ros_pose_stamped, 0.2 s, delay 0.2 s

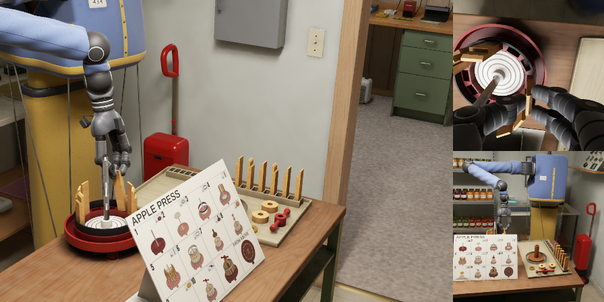R 597 -372 186, 20 3 -98, -23 97 -2, 3, tips 0 -13 176, 15 13 178, -15 13 177. Camera 1909 -1496 948, -58 72 -37, 77 64 5
pose: {position: {x: 0.5975, y: -0.3723, z: 0.1859}, orientation: {x: -0.118, y: 0.988, z: 0.002, w: 0.104}}
gripper: {position: 0.0030}
thumb: {thumb_x: 0.0000, thumb_y: -0.0126, thumb_z: 0.1760}
index: {index_x: 0.0152, index_y: 0.0128, index_z: 0.1777}
middle: {middle_x: -0.0152, middle_y: 0.0130, middle_z: 0.1772}

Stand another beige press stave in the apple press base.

pose: {position: {x: 0.6092, y: -0.3695, z: 0.1837}, orientation: {x: -0.120, y: 0.991, z: -0.011, w: 0.053}}
gripper: {position: 0.0000}
thumb: {thumb_x: 0.0000, thumb_y: -0.0028, thumb_z: 0.1719}
index: {index_x: 0.0152, index_y: 0.0028, index_z: 0.1737}
middle: {middle_x: -0.0152, middle_y: 0.0050, middle_z: 0.1752}
